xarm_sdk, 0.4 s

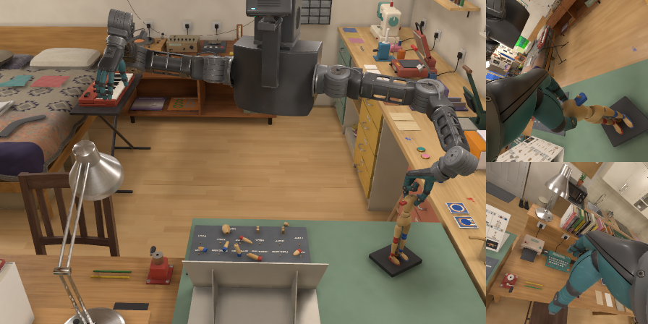R 478 -434 610, 0 0 -100, 100 0 0, 96, tips 15 -12 123, 21 106 124, 4 106 125, -13 107 122. L 368 558 287, 21 -21 -96, 69 72 0, 17, tips 15 -24 124, 15 -69 126, 7 -45 65, -10 -42 57. Base. Camera 1709 365 1186, -82 -24 -52, -28 96 0
right.set_servo_cartesian([478.4, -434.2, 609.6, -180.0, -0.1, 90.0])
right.set_gripper_position(850)
right.move_thumb(15.0, -12.1, 123.1)
right.move_index(21.1, 105.7, 124.2)
right.move_middle(4.0, 106.3, 125.3)
right.move_ring(-12.5, 106.7, 121.6)
left.set_servo_cartesian([367.9, 557.9, 287.4, -179.8, 17.0, 136.1])
left.set_gripper_position(152)
left.move_thumb(15.3, -24.5, 124.1)
left.move_index(15.1, -68.6, 125.5)
left.move_middle(6.5, -44.8, 64.5)
left.move_ring(-9.8, -41.9, 57.5)
base.move(0.0, 0.0, 0.0)

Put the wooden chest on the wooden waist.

right.move_thumb(14.9, -12.0, 123.1)
left.set_servo_cartesian([365.8, 556.7, 278.8, -180.0, 17.4, 136.2])
left.set_gripper_position(19)
left.move_thumb(15.3, -32.6, 122.8)
left.move_index(16.0, -60.3, 123.9)
left.move_middle(6.6, -44.9, 64.6)
left.move_ring(-9.8, -41.2, 58.2)
base.move(-0.1, 0.0, 0.0)
